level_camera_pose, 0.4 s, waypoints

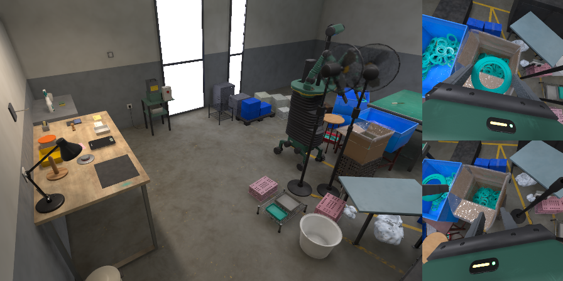R 1522 1025 2479, 49 82 -30, -52 -1 -85, 43. L 1746 1035 2564, 31 82 -48, -84 0 -54, 104. Base. Camera 2080, 0 53 85, 100 0 0
R881756870549582470448499415043 L937759891531582452416500446104 B500500500

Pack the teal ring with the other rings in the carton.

R880756870549582470448500415043 L936759891531582452416500446095 B576545499
